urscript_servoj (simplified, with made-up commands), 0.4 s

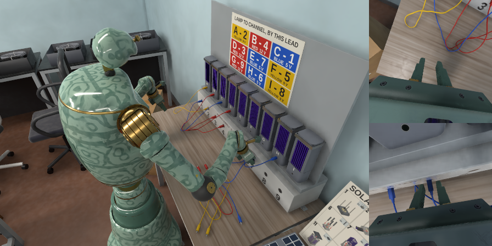R joints 29 33 -33 93 47 -88 66, 546 -293 83, 48 -8 -88, -17 -99 0, 28. L joints -1 11 3 137 64 -138 59, 365 275 156, 38 0 -93, 0 -100 0, 28. Torso joints 364. Base. Camera -108 -829 981, 38 68 -63, 85 -53 -6
right: servoj([0.5115, 0.5828, -0.5748, 1.6286, 0.8270, -1.5294, 1.1574])
right: rq_move(190)
left: servoj([-0.0193, 0.1859, 0.0502, 2.3921, 1.1146, -2.4057, 1.0263])
left: rq_move(190)
set_torso([0.364])
set_base([0.000, 0.000, 0.0000])

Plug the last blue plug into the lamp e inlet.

right: servoj([0.4296, 0.6243, -0.5379, 1.8109, 0.8565, -1.6652, 1.2931])
